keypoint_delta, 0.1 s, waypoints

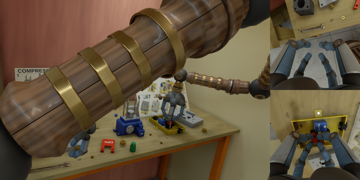R 284 524 1202, -4 100 6, 35 -5 94, 22, tips 0 -21 178, 21 0 178, 0 21 178, -21 0 178. L -198 437 650, -34 91 23, 53 -2 85, 43, tips 0 31 178, 31 0 179, 0 -31 179, -31 0 179. Camera 601, 3 29 96, 99 -11 0

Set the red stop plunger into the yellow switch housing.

R501501499496499497499499506t500498499i501500500m500503500r498500499 L499500500501501498501500499t500500500i500500500m500500500r500500500
